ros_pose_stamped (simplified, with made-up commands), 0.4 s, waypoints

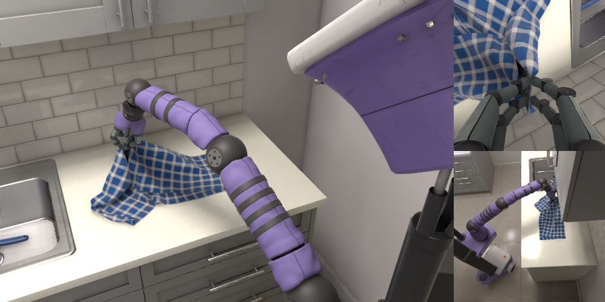R 629 -503 1085, 36 -32 -87, 93 14 34, 0, tips 18 -6 148, 18 9 148, -18 7 148, -18 -9 148. Camera 168 629 1860, 10 -82 -57, -99 -12 0
pose: {position: {x: 0.6290, y: -0.5034, z: 1.0845}, orientation: {x: 0.657, y: 0.711, z: 0.006, w: 0.250}}
gripper: {position: 0.0000}
thumb: {thumb_x: 0.0178, thumb_y: -0.0058, thumb_z: 0.1476}
index: {index_x: 0.0184, index_y: 0.0092, index_z: 0.1480}
middle: {middle_x: -0.0184, middle_y: 0.0073, middle_z: 0.1484}
ring: {ring_x: -0.0184, ring_y: -0.0086, ring_z: 0.1482}

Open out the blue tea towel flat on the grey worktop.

pose: {position: {x: 0.6792, y: -0.5164, z: 1.0534}, orientation: {x: 0.546, y: 0.779, z: -0.026, w: 0.306}}
thumb: {thumb_x: 0.0180, thumb_y: 0.0118, thumb_z: 0.1389}
index: {index_x: 0.0184, index_y: -0.0165, index_z: 0.1352}
middle: {middle_x: -0.0184, middle_y: -0.0182, middle_z: 0.1348}
ring: {ring_x: -0.0184, ring_y: 0.0169, ring_z: 0.1348}
